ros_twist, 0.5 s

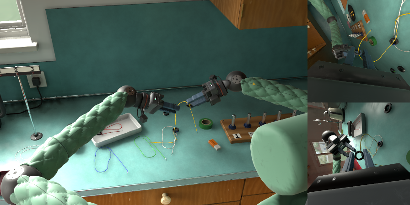R 809 -71 147, 12 90 -42, 27 -44 -86, 28. L 786 9 146, -18 -91 -37, 61 19 -77, 25. Camera -200 372 889, 80 -22 -56, -28 -96 -2

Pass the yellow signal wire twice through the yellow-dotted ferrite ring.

right_twist: {linear: {x: 0.000, y: 0.000, z: 0.000}, angular: {x: 0.00, y: 0.00, z: 0.00}}
right_gripper: {position: 0.000}
left_twist: {linear: {x: -0.004, y: -0.026, z: -0.017}, angular: {x: -0.17, y: -0.15, z: 0.14}}
left_gripper: {position: 0.025}
